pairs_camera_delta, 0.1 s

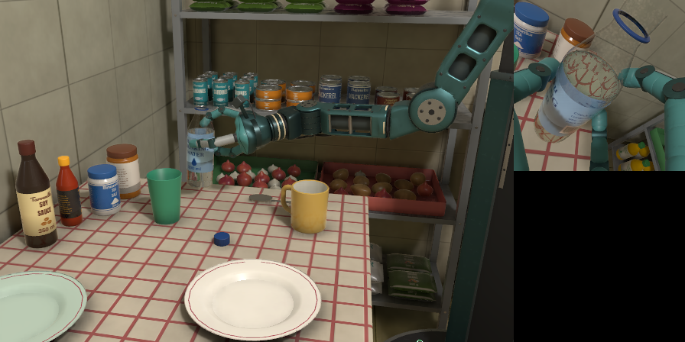R -118 -79 1156, -92 7 38, 33 -34 88, 61, tips 0 -52 152, 27 15 151, -30 17 151. Camera 496, 1 -93 -36

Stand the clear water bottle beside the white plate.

position x=+1 y=-2 z=-1 rotation rx=+0.0 ry=-0.1 rz=+0.2 grip=-15 thumb thumb_x=+0 thumb_y=+17 thumb_z=-3 index index_x=-9 index_y=-12 index_z=-5 middle middle_x=+4 middle_y=-6 middle_z=-2
